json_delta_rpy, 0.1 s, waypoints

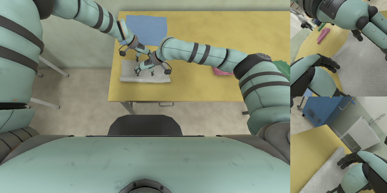R 422 -1 844, 0 1 -100, 1 100 1, 70, tips 13 -2 105, 18 80 105, 4 81 105. L 521 5 840, 0 -2 -100, 1 100 -2, 70, tips 13 2 104, 18 -80 105, 3 -80 105. Base. Head 0 63. Camera 126 -1 1325, 32 0 -95, 0 -100 0

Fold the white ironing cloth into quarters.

{"right": {"position": {"x": -0.2, "y": 3.1, "z": -15.2}, "rotation": {"roll": 0.1, "pitch": -0.1, "yaw": -0.3}, "grip": 0.86, "thumb": {"thumb_x": 0.1, "thumb_y": 0.7, "thumb_z": -0.2}, "index": {"index_x": 0.0, "index_y": 0.2, "index_z": 0.0}, "middle": {"middle_x": 0.0, "middle_y": 0.2, "middle_z": 0.0}}, "left": {"position": {"x": -0.9, "y": -2.5, "z": -14.7}, "rotation": {"roll": -0.1, "pitch": -0.1, "yaw": 0.1}, "grip": 0.86, "thumb": {"thumb_x": 0.1, "thumb_y": -0.1, "thumb_z": 0.0}, "index": {"index_x": 0.0, "index_y": -0.2, "index_z": 0.0}, "middle": {"middle_x": 0.0, "middle_y": -0.2, "middle_z": 0.0}}, "base": {"forward": 0.0, "left": 0.5, "turn_left": 0.0}, "head": {"pan": 0.0, "tilt": -0.1}}
